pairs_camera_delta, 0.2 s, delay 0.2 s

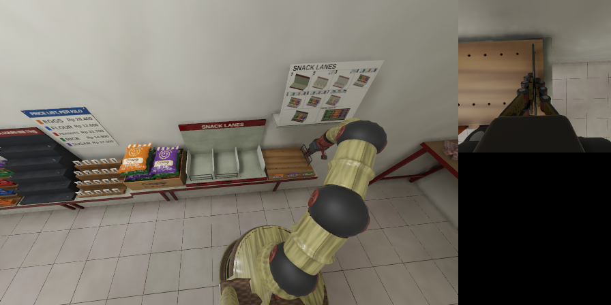R 546 16 1072, -2 37 93, 100 -8 5, 3. Base. Head -6 53. Camera 1790, 0 -60 -80

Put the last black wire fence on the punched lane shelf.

position x=-5 y=-10 z=-76 rotation rx=+0.1 ry=-3.2 rz=-4.4 grip=-3 | base forward=+0 left=+0 turn_left=+0.0
